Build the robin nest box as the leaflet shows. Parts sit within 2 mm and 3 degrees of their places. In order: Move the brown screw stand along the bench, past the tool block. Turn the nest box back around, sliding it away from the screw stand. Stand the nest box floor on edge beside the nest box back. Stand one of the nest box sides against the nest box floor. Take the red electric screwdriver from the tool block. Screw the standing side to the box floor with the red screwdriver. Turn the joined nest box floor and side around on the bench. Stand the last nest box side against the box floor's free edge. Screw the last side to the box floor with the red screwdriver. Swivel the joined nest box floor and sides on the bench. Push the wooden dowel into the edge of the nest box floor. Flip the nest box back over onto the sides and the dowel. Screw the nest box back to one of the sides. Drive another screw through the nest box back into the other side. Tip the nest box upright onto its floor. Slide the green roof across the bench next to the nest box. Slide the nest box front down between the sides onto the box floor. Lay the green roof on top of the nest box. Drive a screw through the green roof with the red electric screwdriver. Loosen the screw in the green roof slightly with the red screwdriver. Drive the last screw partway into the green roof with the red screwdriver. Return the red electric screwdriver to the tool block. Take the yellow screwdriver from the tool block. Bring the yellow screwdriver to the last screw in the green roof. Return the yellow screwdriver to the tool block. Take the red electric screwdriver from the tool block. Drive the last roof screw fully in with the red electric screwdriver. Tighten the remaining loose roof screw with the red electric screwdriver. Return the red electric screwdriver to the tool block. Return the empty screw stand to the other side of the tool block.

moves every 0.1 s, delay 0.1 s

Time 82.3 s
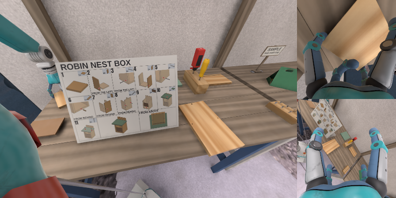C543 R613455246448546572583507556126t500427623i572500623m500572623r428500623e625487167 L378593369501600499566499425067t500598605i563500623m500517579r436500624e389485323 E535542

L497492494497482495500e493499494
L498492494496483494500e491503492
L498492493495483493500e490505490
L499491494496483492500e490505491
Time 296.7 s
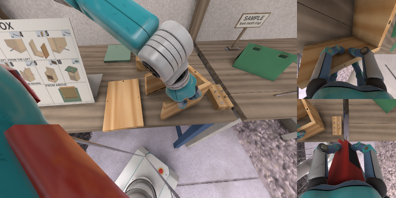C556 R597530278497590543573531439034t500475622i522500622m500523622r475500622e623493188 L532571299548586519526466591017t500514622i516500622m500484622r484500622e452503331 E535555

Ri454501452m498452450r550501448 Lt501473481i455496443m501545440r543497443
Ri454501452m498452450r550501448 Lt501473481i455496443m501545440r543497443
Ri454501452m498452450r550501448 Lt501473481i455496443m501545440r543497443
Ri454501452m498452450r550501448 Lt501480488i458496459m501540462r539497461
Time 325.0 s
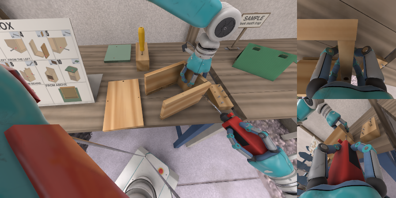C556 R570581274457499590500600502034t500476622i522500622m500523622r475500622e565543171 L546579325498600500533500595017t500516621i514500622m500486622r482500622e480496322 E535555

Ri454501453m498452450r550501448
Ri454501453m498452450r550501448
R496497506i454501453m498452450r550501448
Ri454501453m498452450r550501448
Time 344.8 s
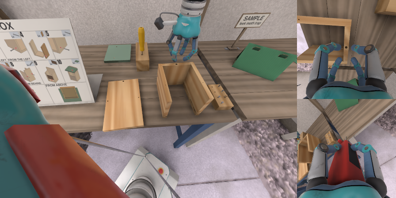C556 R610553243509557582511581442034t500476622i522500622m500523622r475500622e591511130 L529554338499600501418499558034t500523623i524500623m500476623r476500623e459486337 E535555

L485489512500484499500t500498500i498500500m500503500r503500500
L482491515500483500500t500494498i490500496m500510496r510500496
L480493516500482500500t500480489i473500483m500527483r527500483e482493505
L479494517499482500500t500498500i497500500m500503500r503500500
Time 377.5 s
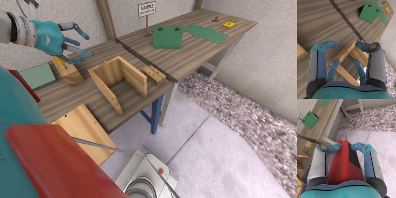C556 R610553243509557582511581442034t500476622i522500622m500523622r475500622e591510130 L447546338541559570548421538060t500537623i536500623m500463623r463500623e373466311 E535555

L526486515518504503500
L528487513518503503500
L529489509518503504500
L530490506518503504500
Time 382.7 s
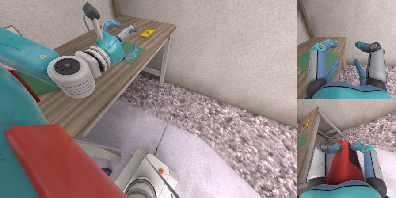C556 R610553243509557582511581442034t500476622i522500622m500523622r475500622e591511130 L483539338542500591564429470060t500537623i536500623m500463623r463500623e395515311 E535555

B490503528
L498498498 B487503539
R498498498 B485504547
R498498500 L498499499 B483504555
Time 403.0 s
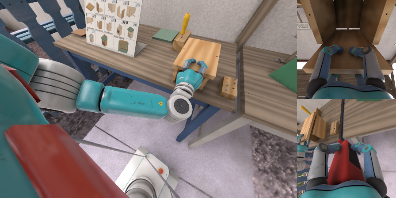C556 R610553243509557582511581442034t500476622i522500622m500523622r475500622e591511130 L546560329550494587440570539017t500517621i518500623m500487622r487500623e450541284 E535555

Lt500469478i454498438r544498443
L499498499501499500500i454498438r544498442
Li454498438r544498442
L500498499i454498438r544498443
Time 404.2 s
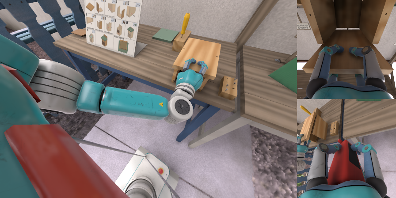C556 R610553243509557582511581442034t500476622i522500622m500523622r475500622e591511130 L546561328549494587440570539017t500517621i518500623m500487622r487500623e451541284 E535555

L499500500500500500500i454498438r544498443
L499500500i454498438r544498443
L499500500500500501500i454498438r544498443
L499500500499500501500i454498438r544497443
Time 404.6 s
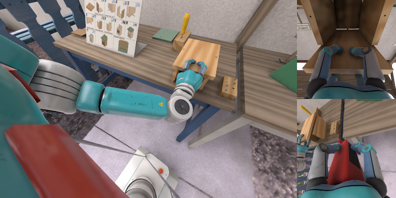C556 R610553243509557582511581442034t500476622i522500622m500523622r475500622e591511130 L546561328549495587440570538017t500517621i518500623m500487622r487500623e451541284 E535555

L499500499i454498438r544497443
L500500500499500500500i454498438r544497443
L500500499499500501500t500470479i454498438r544497443
L500500499499500501500i454498438r544497443
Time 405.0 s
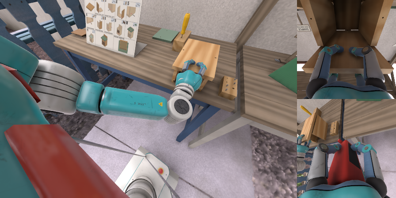C556 R610553243509557582511581442034t500476622i522500622m500523622r475500622e591511130 L546562329549497587439570537017t500517621i518500623m500487622r487500622e451541284 E535555

Li454498438r544497443
Li454498438r544497443
Li454498437r544497443
Li454498437r544497443
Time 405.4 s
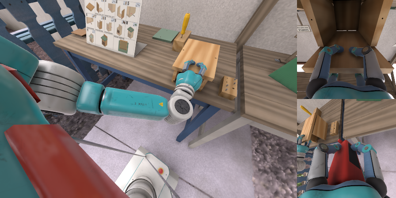C556 R610553243509557582511581442034t500476622i522500622m500523622r475500622e591511130 L546562328549497587438570537017t500517621i518500623m500487622r487500622e451541283 E535555

Li454498437r544497442
Li454498437r544497442
Li454498437r544497443
L500500500i454498437r544497443
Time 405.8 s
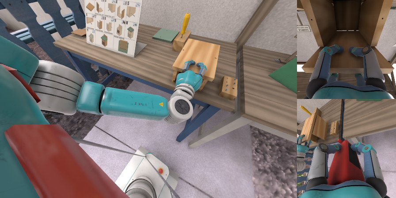C556 R610553243509557582511581442034t500476622i522500622m500523622r475500622e591511130 L546562328549497587438570537017t500517621i518500623m500487622r487500622e451541283 E535555

Li454498437r544497443
L500500500i454498437r544497443
L500501500i454498437r544497443
Li454498437r544497443
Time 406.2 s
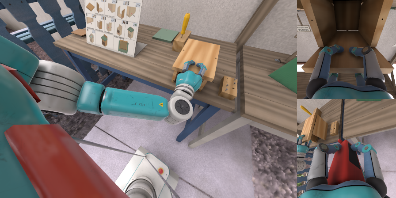C556 R610553243509557582511581442034t500476622i522500622m500523622r475500622e591511130 L546563328549497587438570537017t500517621i518500623m500487622r487500622e451541283 E535555

L500501500i454498437r544497443
Li454498437r544497443
Li454498437r544497443
Li454498437r544497443
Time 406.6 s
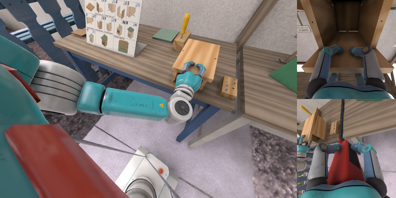C556 R610553243509557582511581442034t500476622i522500622m500523622r475500622e591511130 L546563328549497587438570537017t500517622i518500623m500487622r487500622e451541283 E535555

Li454498437r544497443
Li454498437r544497443
Li454498437r544497443
Li454498437r544497443
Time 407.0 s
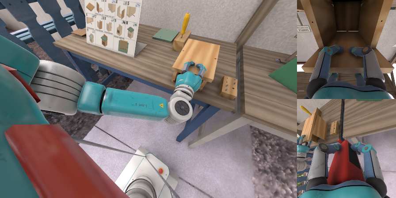C556 R610553243509557582511581442034t500476622i522500622m500523622r475500622e591511130 L546563328549497587438570537017t500517622i518500623m500487622r487500622e451541283 E535555

Li454498437r544497443
L501499499498500501500i454498437r544497443
Li454498437r544497443
L500499499499500500500i454498437r544497443
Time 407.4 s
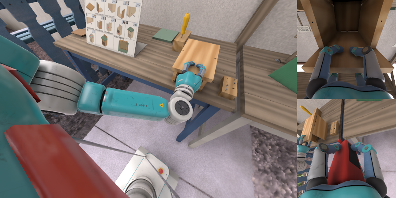C556 R610553243509557582511581442034t500476622i522500622m500523622r475500622e591511130 L546563328548497588438570536017t500517622i518500623m500487622r487500622e452541283 E535555

L500500500i454498437r544497443
Li454498437r544497443
Li454498437r544497443
Li454498437r544497443
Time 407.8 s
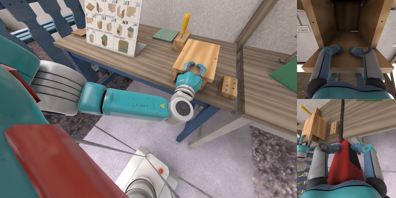C556 R610553243509557582511581442034t500476622i522500622m500523622r475500622e591511130 L546563328548497588438570536017t500517622i518500623m500487622r487500622e452541283 E535555

Li454498437r544497443
Li454498436r544497443
L500498500501500500500i454498436r544497443
Li454498436r544497443
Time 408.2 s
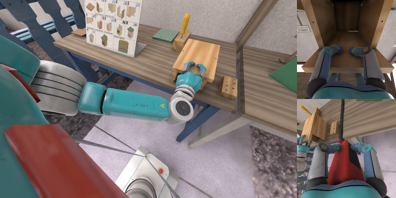C556 R610553243509557582511581442034t500476622i522500622m500523622r475500622e591511130 L546563328548497588438570536017t500517622i518500623m500487622r487500622e452541283 E535555

Li454498436r544497443
L499499500499500500500t500470479i454498436r544497443
L499499500i454498436r544497443
L500498500501500500500i454498436r544497443
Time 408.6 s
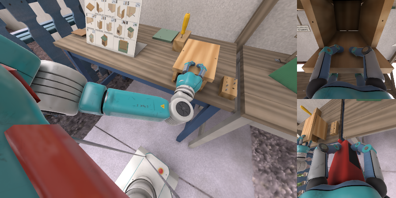C556 R610553243509557582511581442034t500476622i522500622m500523622r475500622e591511130 L546563328548496588439570537017t500517622i518500623m500487622r487500622e452541283 E535555

Li454498436r544497443
Li454498436r544497443
Li454498436r544497443
L499499500499500500500t500475485i455498447m499542454r542498453
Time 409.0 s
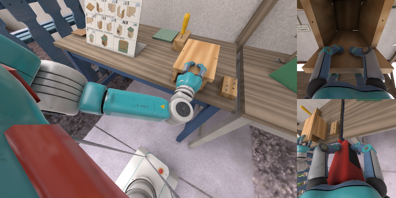C556 R610553243509557582511581442034t500476622i522500622m500523622r475500622e591511130 L546563328548495588439569538017t500517622i518500623m500487622r487500622e452541283 E535555

Lt500490495i474498484m499521487r520498487
Lt500501500i501500500m500499500r499500500
Lt500502500i502500500m500498500r498500500
Lt500503500i504500500m500497500r497500500
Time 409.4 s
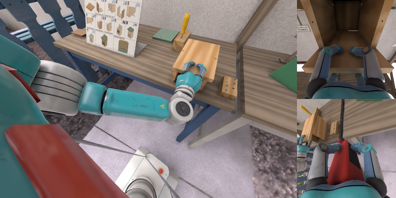C556 R610553243509557582511581442034t500476622i522500622m500523622r475500622e591511130 L546563328548496588439570537020t500519622i519500623m500485623r485500623e452541283 E535555

Lt500503500i504500500m500497500r497500500
Lt500512501i511500500m500484500r483500500
Lt500515501i513500500m500483500r483500500
Li508500500m500488500r487500500
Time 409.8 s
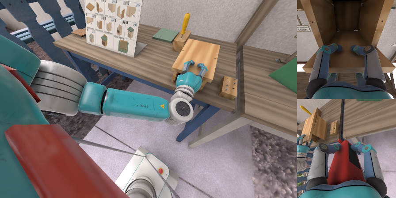C556 R610553243509557582511581442034t500476622i522500622m500523622r475500622e591511130 L546563328548496588439570537031t500525622i524500623m500480623r480500623e452541283 E535555

Lt500502500i503500500r495500500
Lt500497500
hold
hold
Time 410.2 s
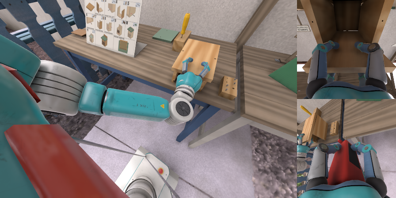C556 R610553243509557582511581442034t500476622i522500622m500523622r475500622e591511130 L546563328548496588439570537051t500533623i532500623m500469623r468500623e452541283 E535555

hold
L498499495499500501500
L495500490497501501500
L491500484497501501500
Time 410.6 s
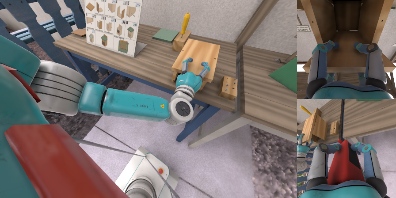C556 R610554243509557582511581442034t500476622i522500622m500523622r475500622e591511130 L545563327548497588438570536050t500532623i532500623m500468623r468500623e450541282 E535555

L488500479
L487500476
L488500477
L491500482
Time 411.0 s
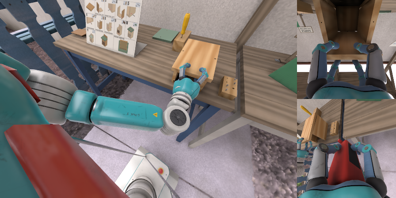C556 R610553243509557582511581442034t500476622i522500622m500523622r475500622e591511130 L540564318549499587438570535050t500532623i532500623m500468623r468500623e445543277 E535555

L493500487
hold
L499499498
hold
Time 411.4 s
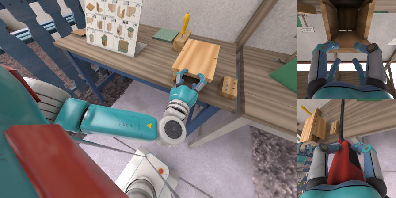C556 R610553243509557582511581442034t500476622i522500622m500523622r475500622e591511130 L538564314549499587438570535050t500532623i532500623m500468623r468500623e443544275 E535555

L500498500499500500500
hold
hold
R498497500499498500500 L497496497t500496500i496500500m500503500r504500500
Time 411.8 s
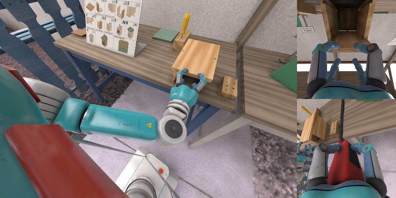C556 R610553243509557582511581442034t500476622i522500622m500523622r475500622e591511130 L538564314549500587438570535050t500532623i532500623m500468623r468500623e443544275 E535555

R496496501498496500500 L494492494499501501500t500495500i495500500m500504500r505500500
R494494504496492500500 L493487492497503502500t500495500i495500500m500504500r505500500
R492493506494489500500 L493482493495506503500t500495500i495500500m500504500r505500500
R490491508492486499500 L494477496493508505500t500495500i495500500m500504500r505500500
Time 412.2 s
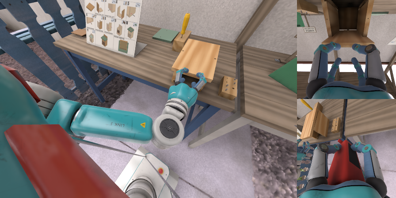C556 R608552245501561579518578439034t500476622i522500622m500523622r475500622e599505133 L536559311553505585437570534040t500526623i527500623m500472623r473500623e437544275 E535555

R489490508491484499500 L495473498492511507500t500495500i495500500m500504500r505500500
R489489508491483499500 L497471499490512508500t500495500i495500500m500504500r505500500e481496516
R488489509491483498500 L498471500490513508500t500495500i495500500m500504500r505500500e486494523
R487490509491483497500 L500471501490513508500t500495500i495500500m500504500r505500500e492493528
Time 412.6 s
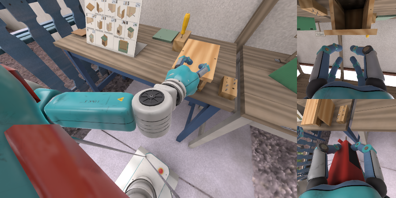C556 R603549248485570570532570436034t500476622i522500622m500523622r475500622e608498139 L535550311563521575436568535031t500521623i522500623m500476623r478500623e430544278 E535555

R488490509491483497500 L500471502490513509500t500495500i495500500m500504500r505500500
R489489509491483497500 L500471502491514510500t500495500i495500500m500504500r505500500
R488489509492483496500 L500472501491514511500t500495500i495500500m500504500r505500500
R487490510492483495500 L500472502491513511500t500495500i495500500m500504500r506500500
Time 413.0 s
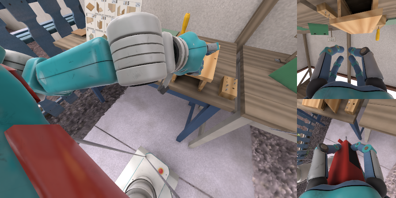C556 R597545252472580552554558439034t500476622i522500622m500523622r475500622e617494153 L535537311573542555434563540019t500514623i516500623m500481623r485500623e429538296 E535555

R487490510492483495500 L500471502492513511500t500495500i494500500m500504500r506500500
R488490509493483495500 L500472502493514512500t500495500i494500500m500505500r506500500
R487489509493483494500 L500472502493514512500t500495500i494500500m500505500r506500500
R487489509494483493500 L500472502493513513500t500495500i494500500m500505500r506500500
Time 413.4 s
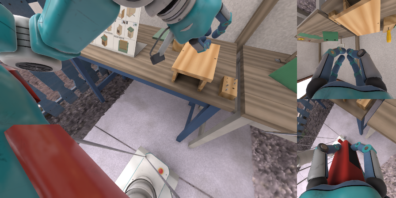C556 R592542256467588535572547449034t500476622i522500622m500523622r475500622e621494166 L535525312573559535432556548008t500508623i510500624m500486623r491500624e435528312 E535555

R487489510494483493500 L500472502494513513500t500495499i494500499m500505500r507500499
R487490510494483493500 L500473504495513513500t500495499i494500499m500505500
R487490509495483493500 L501476506495513513500t500496499m500505500
R486490508496483492500 L501482508496514513500m500506500
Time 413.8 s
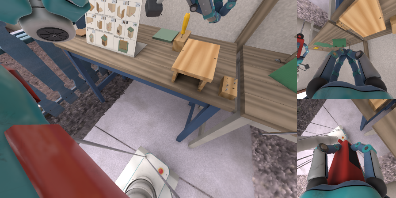C556 R587539260469593520586536464034t500476622i522500622m500523622r475500622e623494178 L535516313566573519432547556003t500507625i508500625m500490624r493500625e442519322 E535555

R487490508496483492500 L501491509497514513500m500506499
R487490508497483492500 L501502510498513513500t500494497i492500496m500505497r508500496
R485489509497483491500 L501512510498513514500t500493496i490500495m500506496r510500495
R486489509498483491500 L502519509499514514500
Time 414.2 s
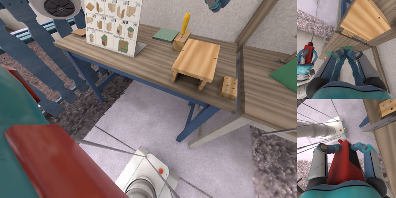C556 R582536264477597508596524486034t500476622i522500622m500523622r475500622e623492191 L536515317553585504436536568001t500506625i507500625m500492624r493500625e448509329 E535555

R486490509498483491500 L502522509500513513500t500493496i490500495m500506496r510500495
R486490508499484491500 L501524507501513513500m500506497r509500495
R486490508499484491500 L501523506502513514500i491500495
R488491507500485492500 L501523506502513514500
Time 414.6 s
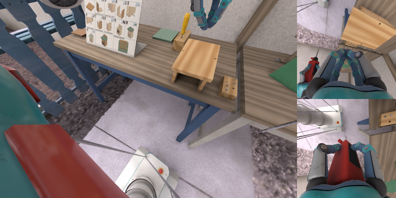C556 R576532268489599501599511510034t500476622i522500622m500523622r475500622e621489205 L536525321534594496445524580000t500506624i507500625m500492623r493500625e452504331 E535555

R489492506500487493500 L502523507503513513500t500494497
R492493504500491495500 L501523508504513513500
R494494501501494497500 L501522508504513512500r508500496
L501518507504512511500i492500496
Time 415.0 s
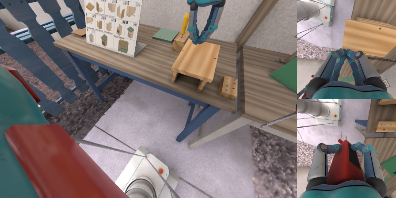C556 R573530270499600500596501527034t500475622i522500622m500523622r475500622e618485214 L537537325512599496460508591001t500506624i507500625m500492624r493500625e460500331 E535555

R499497499 L502513507504510509500
L501508506503507506500
L500504505502504504500t500495497
R499498499 L499501502501502502500r507500496
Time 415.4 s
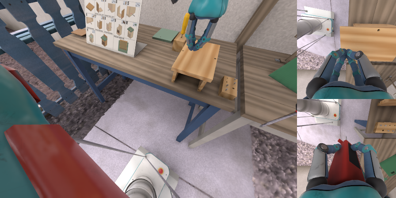C556 R573530271499600500596501528034t500475622i522500622m500523622r475500622e618485214 L537542328501600499470501596001t500506624i507500625m500492624r493500625e465498330 E535555

Li493500496
hold
Lt500495497
Lr507500496 B501500500
B507500500
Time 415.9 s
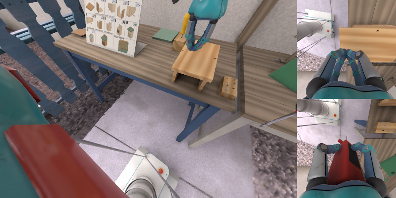C556 R573530270499600500596501528034t500475622i522500622m500523622r475500622e618485215 L537542328500600500471500596001t500506624i507500625m500492623r493500625e465498330 E535555

Lt500495497i493500496 B520500500
B534500500
R502500505499500500500 B545500500
Lt500496497r506500496 B553500500
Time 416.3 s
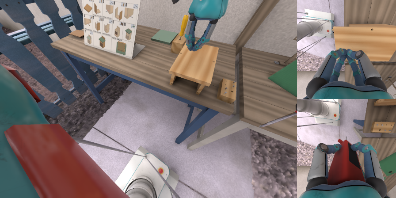C555 R573530271499600500596501528034t500475622i522500622m500523622r475500622e620485217 L537542328501600500471500596001t500507624i507500624m500492623r493500624e467498333 E535555

Li494500496 B559500500
B561500500
Lr506500497 B559500500
Li494500497 B553500500
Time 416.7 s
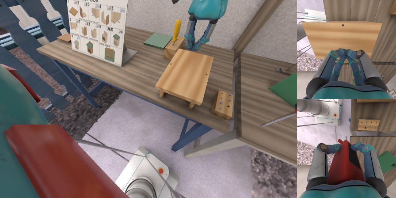C556 R572530271499600500596501528034t500475622i522500622m500523622r475500622e618485215 L537542328500600500471500596001t500507623i507500624m500493623r493500624e465498330 E535555

R499497498 L499498498 B544500500
B531500500
B517500500
hold
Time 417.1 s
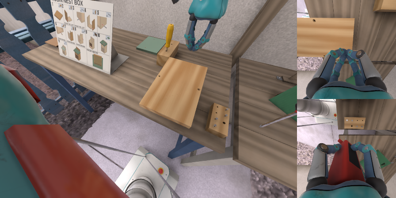C556 R572530270499600499596501528034t500475622i522500622m500523622r475500622e618485214 L537542328500600499471501596001t500507623i508500624m500493623r493500624e465498330 E535555

hold
hold
Lr506500497
hold
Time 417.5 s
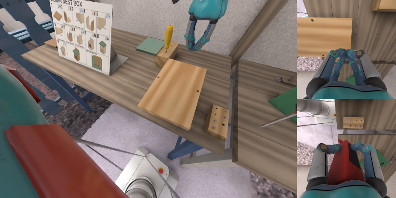C556 R573530271499600500596501528034t500475622i522500622m500523622r475500622e618485215 L537542328500600500471500596001t500507623i508500624m500493623r493500624e465498330 E535555

Li494500497
hold
hold
hold
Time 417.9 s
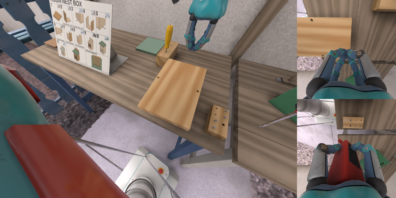C556 R573530271499600500596501528034t500475622i522500622m500523622r475500622e618485215 L537542328500600500471500596001t500507623i508500624m500493623r493500624e465498330 E535555

Lt500497497
L499501499
L499504499r505500497
L499509499
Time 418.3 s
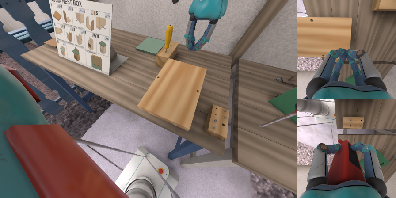C556 R573530271499600500596501528034t500475622i522500622m500523622r475500622e618485215 L537543328500600500471500596001t500507622i507500624m500493623r493500624e465498330 E535555

L499513499r505500497
L498517499
L498520499t500503500i500500501m500504500r499500500
L498518499t500501500i500500501r500500501
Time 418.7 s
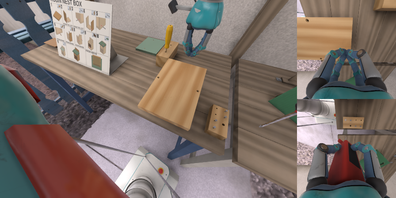C556 R573530271499600500596501528034t500475622i522500622m500523622r475500622e618485215 L537549328500600500471500596001t500507622i507500624m500493623r492500623e464501328 E535555

L498515499t500501500i499500500m500505499
L499511499
L499506499t500499500r502500499
L499502499
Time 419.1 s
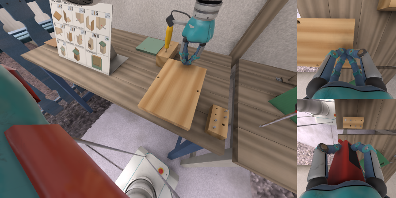C556 R573530271499600500596501528034t500475622i522500622m500523622r475500622e618485215 L537556328500600500471500596002t500509622i509500625m500493625r491500625e464504327 E535555

Lt500495496i488500491m500516490r512500491
Lt500479483i467500468m500537467r533500468
Lt500475477i463500457m500541455r537500458
Lt500482486i470500471m500534468r530500472
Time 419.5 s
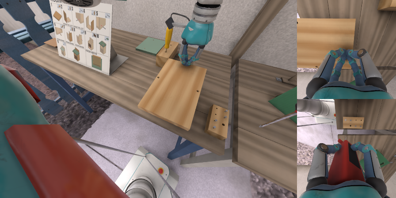C556 R573530271499600500596501528034t500475622i522500622m500523622r475500622e618485215 L537557328500600500471500596000t500506620i506500622m500495623r494500622e464504327 E535555

L500500499t500490493i478500482m500527478r522500482
L500502499t500496497i486500490m500518487r513500490
L499503499t500502501i496500497m500509495r504500497
L499503499t500504502i499500499m500505497r500500499
